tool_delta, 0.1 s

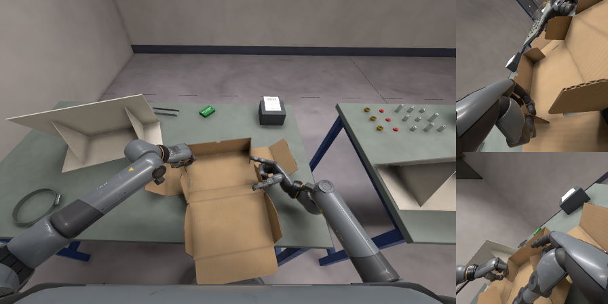R 96 569 350, -100 8 2, 2 2 100, 71, tips 17 -13 122, 29 105 124, 6 44 75, -13 40 66. L -169 612 418, -2 98 21, -81 11 -57, 0, tips 12 -35 108, 24 -46 107, 6 -45 62, -14 -42 56. Base. Head 0 52. Camera 659, 0 79 62, 100 0 0

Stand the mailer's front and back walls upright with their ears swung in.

R499502500500500500500t500500500i500500500m500500500r500500500 L502504514497504500500t507485491i499510492m500500501r500500501 B500500500
